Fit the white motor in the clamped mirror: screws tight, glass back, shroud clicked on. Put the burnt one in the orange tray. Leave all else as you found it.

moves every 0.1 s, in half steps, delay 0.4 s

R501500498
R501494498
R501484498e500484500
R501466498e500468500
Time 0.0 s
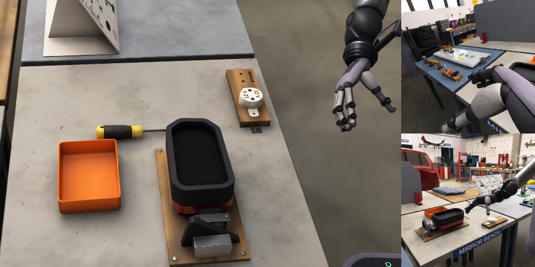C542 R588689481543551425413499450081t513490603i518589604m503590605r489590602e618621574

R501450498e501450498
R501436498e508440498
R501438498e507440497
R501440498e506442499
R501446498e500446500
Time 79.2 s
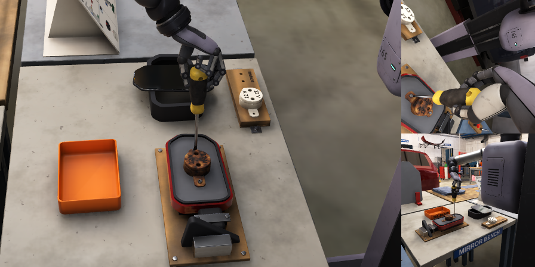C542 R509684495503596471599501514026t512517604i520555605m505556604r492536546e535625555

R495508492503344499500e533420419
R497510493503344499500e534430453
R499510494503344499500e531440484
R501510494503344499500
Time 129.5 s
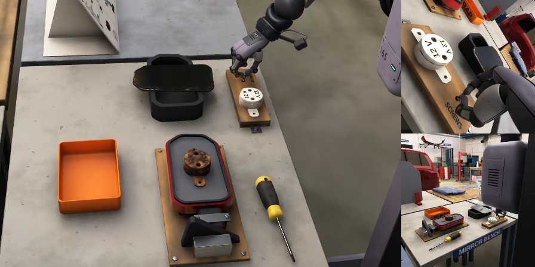C542 R538735568495600498408495462000t515529591i516545592m505538553r492536547e613644601

Rt500494500i499508500m500499503r500499503
Rt500497500m500499506r500498505
Rt500499500m500499506r500498507
Rm500500505
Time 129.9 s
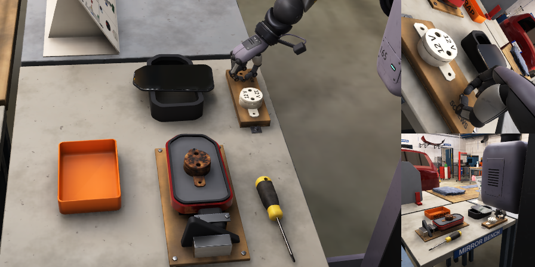C542 R538738568495600498408495462001t515528591i516546592m505538553r492536547e611645602

Rm500500504r500500504
hold
hold
R498478499
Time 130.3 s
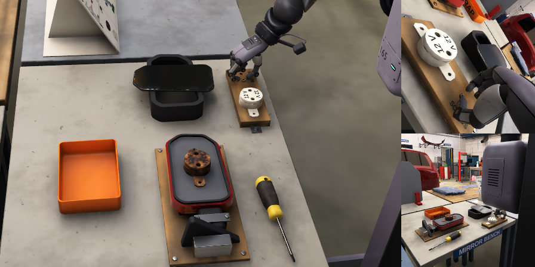C542 R538738568495600498408495462009t514524591i515554592m505537558r492534551e611645602

R493452493
R479428466
R465418431500502500500
R450430394500504500500
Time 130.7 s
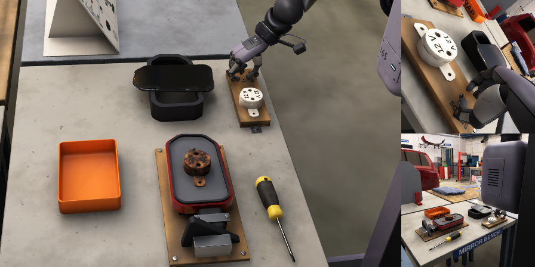C542 R538738568495600498408495462008t514524591i515554592m505536562r492534555e611645602

R441448370500504500500
R435466354500504500500
R432474350502506501500
R436478348
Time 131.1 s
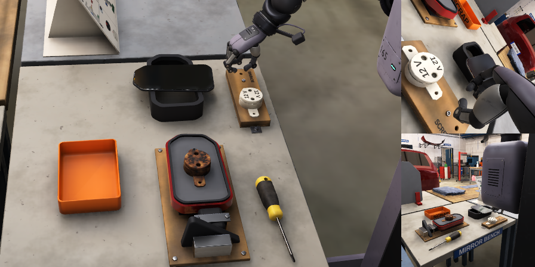C542 R534727562495600498407495463008t514524591i515554592m505536562r492534555e611641602

R440478346501506503500
R444478343499506502500
R447480343
R449486342498504499500
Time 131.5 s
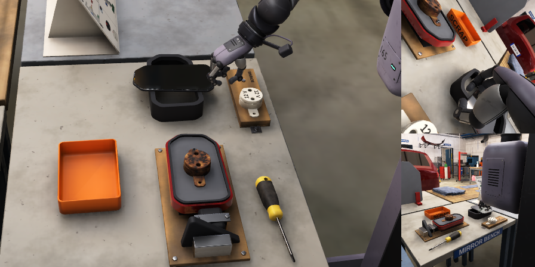C542 R523721539496600498406495465008t514524591i515554592m505536562r492534555e593647602

R454496350500504500500
R469524382
R483550424e448544428
R496548465e479544466
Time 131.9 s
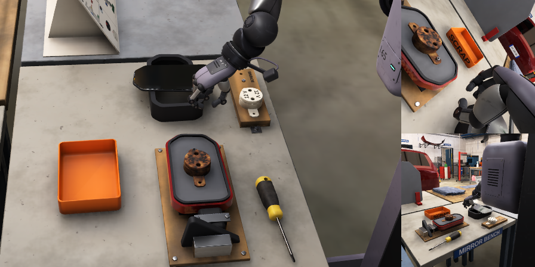C542 R513718513495600499405495468008t514524591i515554592m505536562r492534555e560643590

R500530488
hold
hold
hold
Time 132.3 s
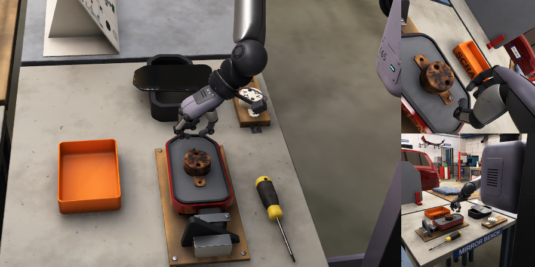C542 R507722495495600499405495470008t514524591i515554592m505536562r492534555e541644571

hold
hold
hold
R504498500
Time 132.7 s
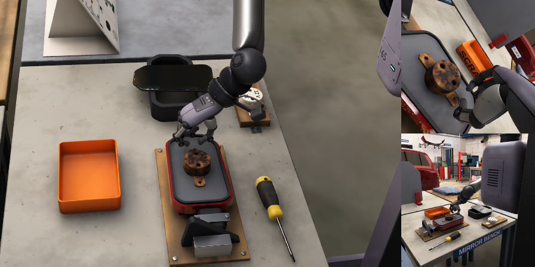C542 R507724494495600499405495470008t514524591i515554592m505536562r492534555e540648570

hold
hold
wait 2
R501508498
R501516498
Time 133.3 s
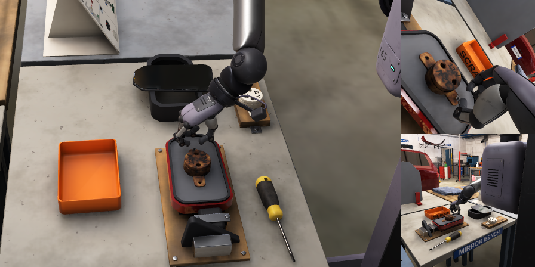C542 R508724495495600499405495470008t514524591i515554592m505536562r492534555e540648570

R501522498500502500500
R501522498
R502516497
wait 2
Rt500504500i500496500
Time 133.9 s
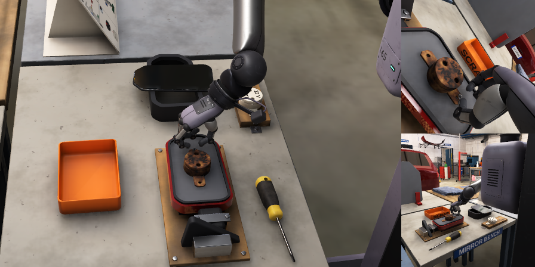C542 R508727495495600499405495470008t514524591i515554592m505536562r492534555e540649569

Rt500505500i500495500
Ri501495500
Ri501495500
Ri501495500
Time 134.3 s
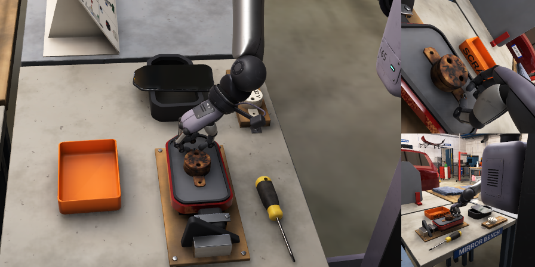C542 R508729495495600499405495470008t514524591i515554592m505536562r492534555e540650569

Rt500502500i500495500
Rt500499499i500499499
Rt500501498i500497498r500500499
R503498499t501503498i501496497m500500498r500500498
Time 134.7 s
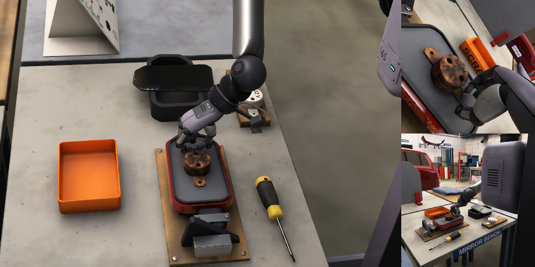C542 R508729495495600499405495470001t514529591i515549592m505536562r492534555e540650569

R503488499m500500497
R503474499t501504499i501495498r500500498
R503452499t500503499m500500497r500500498
R501438498t500502499i501497499r500500498
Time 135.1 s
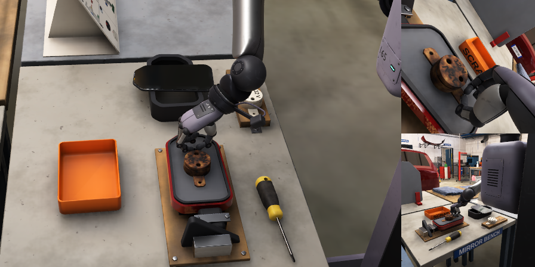C542 R508729495495600499405495470000t514529590i516546592m505537562r492534555e540650569

R501448498m500500497r500500498
R501470498
R501488498t500503499r500501498
hold
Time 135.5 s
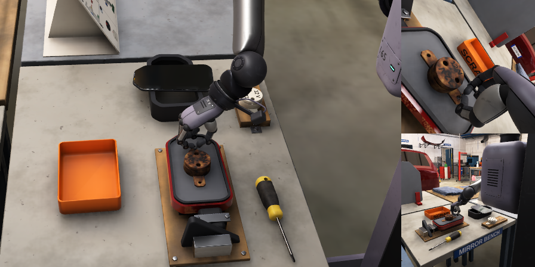C542 R508725495495600499405495470000t515529590i516546592m506537559r492534553e540648570

hold
hold
R513488543500498500500e534500547
R527480589
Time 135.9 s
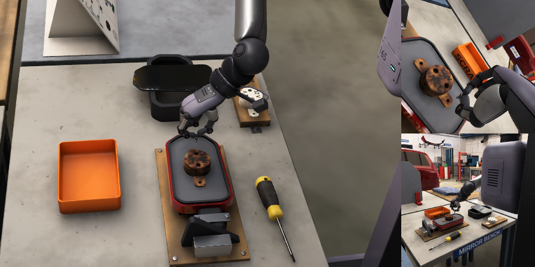C542 R508719495495600499405495470000t515529590i516546592m506537556r492534551e541644571

R540482633500496500500
R548494651500496500500
R552508656500494500500t501504498i500496498
R553516657500494500500
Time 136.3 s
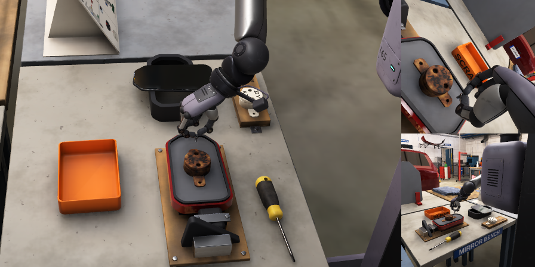C542 R508718496495600499405495470000t515529590i516546592m506537556r492535550e541644572

R556520657500494500500
R558522658498494499500t500505498i500495498m500501499r500500499e716524546
R562522658500494500500t500506497i501495497m500501498r500501498e693500518
R561524660500494500500t500507497i501494497
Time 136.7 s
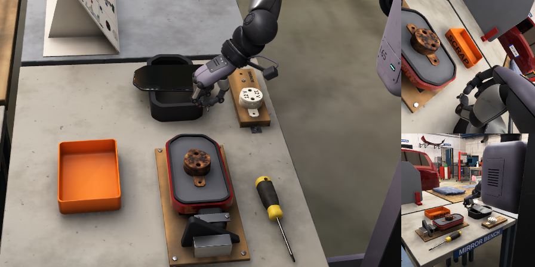C542 R515717520495600498405495468000t515529590i516546592m506537556r492535550e564643593

R557530648i502493496m500500498
R551538635502496501500e536416494
R541550610t501507497e489426498
R531560583r499500499e464456501
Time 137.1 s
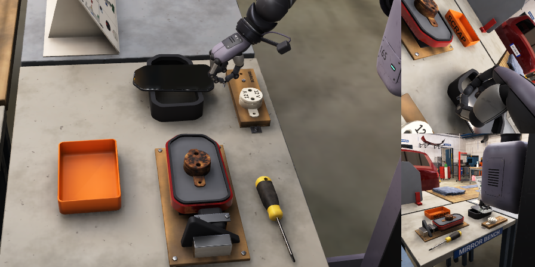C542 R525721546496600497407495464000t515529590i516546592m506537555r492535549e599648602

R520552548e475488503
Rt501506497i499494496e485500502
R506512506t501504498i498496497
Rt501503498m500500501r500500501
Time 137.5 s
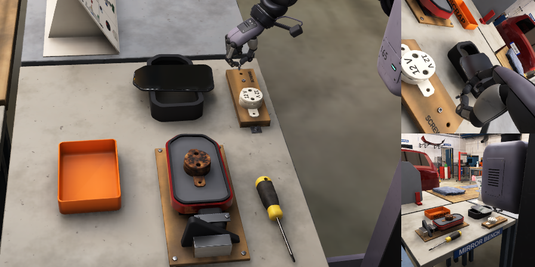C542 R535727569495600497408494462000t514530590i518546593m506537553r492536548e610636601

Ri500497498m500500502r501500502
Rr501499502
R498502499m500500502r500499502
R496508500
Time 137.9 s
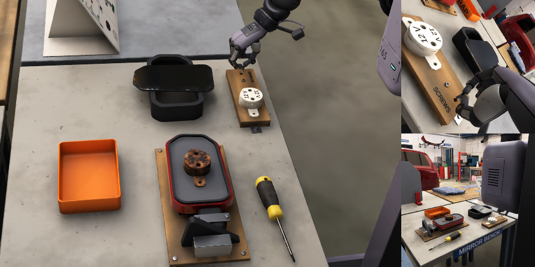C542 R537733576495600497408494462000t515530590i516546593m506537553r491536547e607635602

R493516500
R493524500
R497524498t500502500i500498499
Rt500501500i500499500
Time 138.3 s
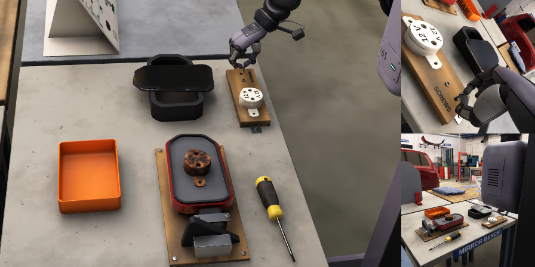C542 R537733576495600497408494462000t515530590i516546592m506537555r492535549e606635602

R499506497t500499500i500501500
Rt500497500i500503500
R499500497t500495500i500505500
Rt500495500i499508500m500499503r500499503
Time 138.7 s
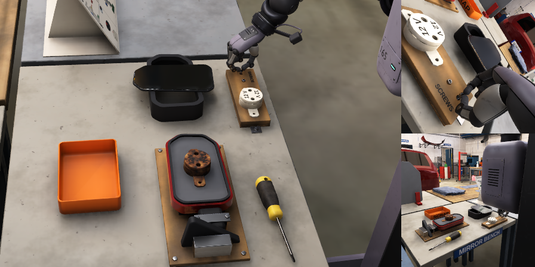C542 R536737576495600497408494462000t515530590i516546592m506537556r491535550e605638602

Rt500497500i499506499m500499504r500499504
Rm500500505r500499504
Rr500500503
Rm500500502
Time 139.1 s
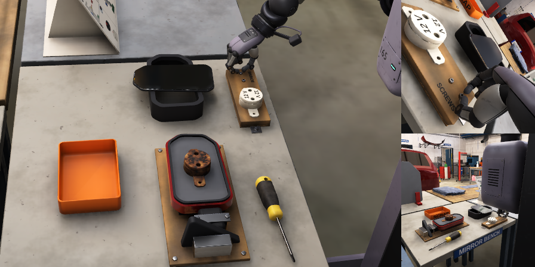C542 R536738576495600497408494462003t515527590i516548592m506537556r491535550e605639602

Rm500500501
hold
Rm500500501
hold
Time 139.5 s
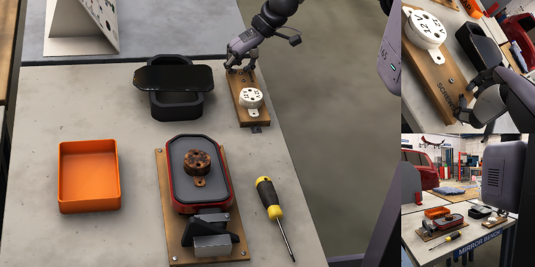C542 R536738576495600497408495462008t515524590i515554591m506537561r491534554e605639602

hold
R499484497
R499466497
R498448492
R495438485
R488424474e495436490
R482414465e492430486
R483430466e491442488
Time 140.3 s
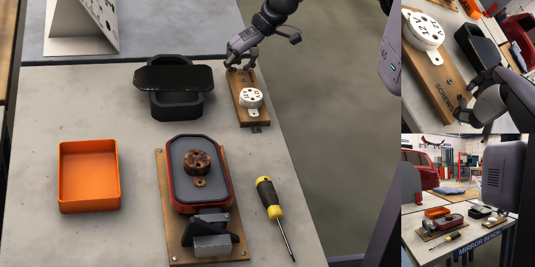C542 R536736576495600497408495462008t515524590i515554591m506536562r491534555e605637602

Re495466492
hold
hold
hold
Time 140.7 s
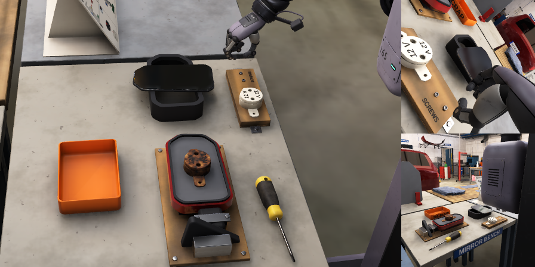C542 R535724573495600497408495462008t515524590i515554591m506536562r491534555e605627601

hold
hold
hold
R498500499
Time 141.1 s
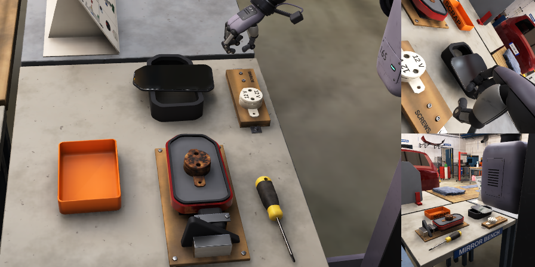C542 R533719570495600497408495462008t515524590i515554591m506536562r491534555e604623600

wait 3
R499498497i500501501
Rt500496506i499506507m499500507
Rt499485513i500519514m499506524
Rt500474513i501526512m499528538
Rt499471507i505526505m501549534
Rt498480501i505515499m501546518
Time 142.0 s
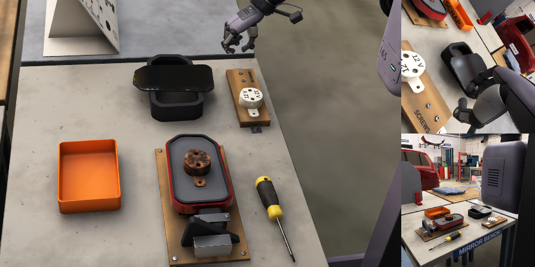C542 R533719571495600497408495462009t515524590i515554592m506536562r491534555e604623600

Rt498489499i504507499m500527504
Rm500512500
hold
hold
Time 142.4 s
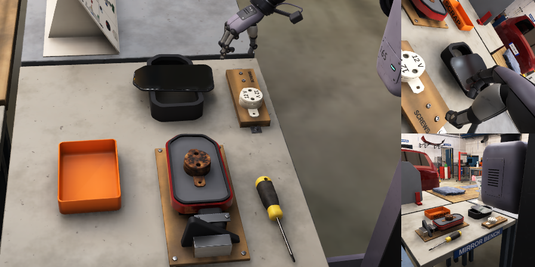C542 R533719571495600497408495462058t515500605i516582606m505560601r491534555e604623600

R483492452484514499500t500506501i500493501m500496500
R468484407469526497500t500507501
R453478370454538495500t500506501
R448476360449540495500m500496500
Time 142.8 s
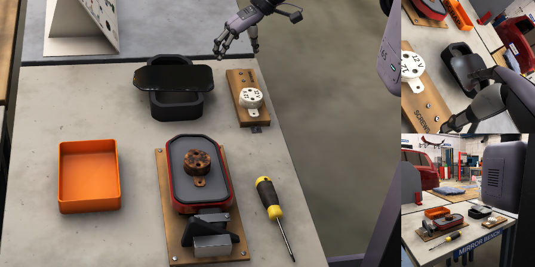C542 R533719571495600497408495462081t513490603i520589604m505589606r491534555e604623600

R447478357448540496500t500503501i500499500m500499500
R448480355450540497500t500507501i500497501m500498500r500500499
R450482356453540497500t500501500i500499500m500500499r500500501
R454486354453540497500t500504500i500498500m500498500r501500500
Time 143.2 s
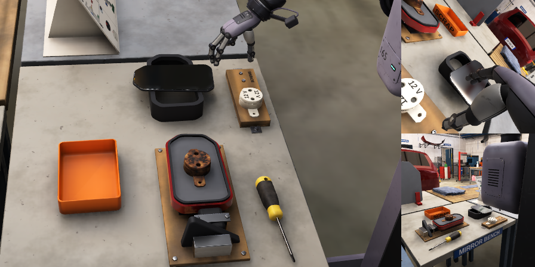C542 R529717559495599484404491474075t513496604i520582605m505586606r491534555e606632602

R461492361457536497500t500496499i500501499r500500501
R471498365459532498500e343506446
R480504368463528499500i500502500
R488510366466526498500
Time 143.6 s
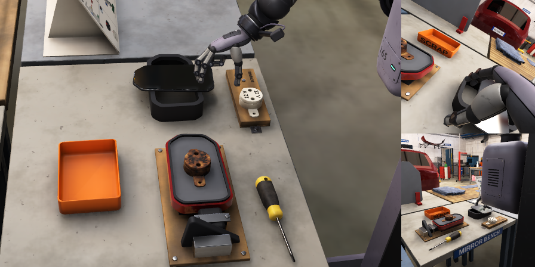C542 R520714534491590458401490500068t513501605i520580606m505583605r491534555e594646602

R490514367469524497500
R490514374471522498500
R495510410479516499500
hold
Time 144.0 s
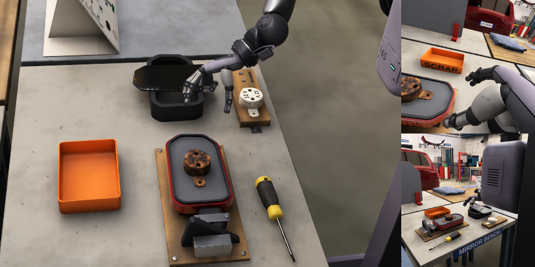C542 R514713511482579441402493521071t513497604i520581605m505582606r491534555e568647595

hold
hold
R501500498
hold
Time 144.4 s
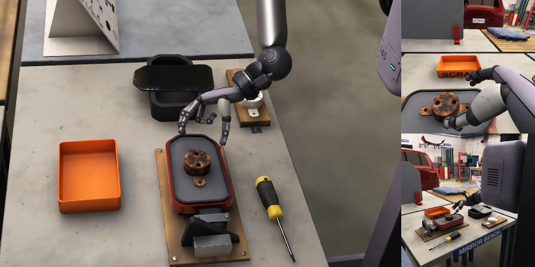C542 R512715491475568432406499534072t513497604i520582605m505582606r491534555e549654580

R496512491t500503501i500499500
R494536480498502499500t500510501i500496501m500496500r500500499
R491552473t500504501i500499500m500499500r501500500
R492554474t500509501i500496501m500496500r500500499
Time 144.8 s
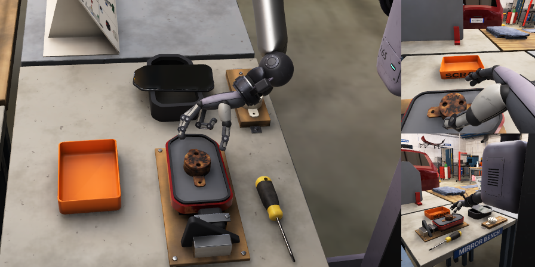C542 R512715489474567431406499535072t513497604i520582605m505582606r491534555e548655578

R494540482t500496499i500500499m500500499r500500501
R499522490
Rm500501500
hold
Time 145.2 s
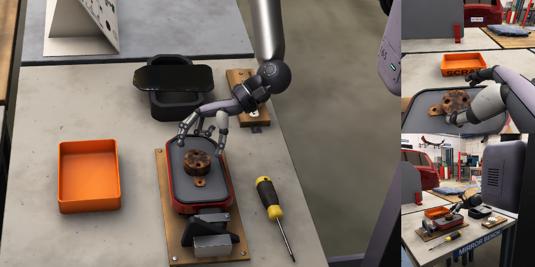C542 R511720487474567431407500536064t513503605i520579606m505580606r491534555e545658575

R501500498t500505500i500494500m500495500
hold
Rt500505500i500494500m500495500
Rt500505500i500494500m500495500
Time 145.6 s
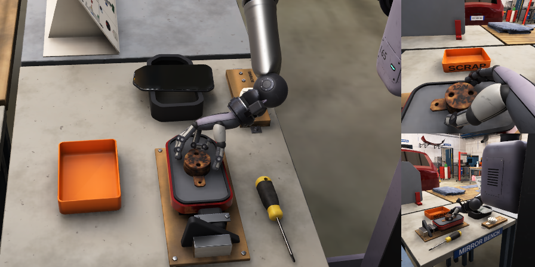C542 R510725485473567430407500536066t513500605i520579605m505579605r491534556e544661571

Rt500505500i500494500m500495500
Rt500505500i500495500m500495500
Rt500499500i500499500m500495500
Rt500499500m500498500
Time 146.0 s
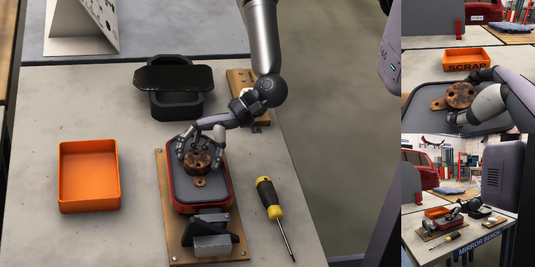C542 R510725485473567430407500536057t513504605i520573605m505575605r491534556e544661571

Rt500508500i500496500m500498500r500500499
Rt501518499i499492500m500495499r500500497
Rt501523497i499490499m500492498
Ri499490499m500491498
Rt501521497i499488499m500490498r500500498
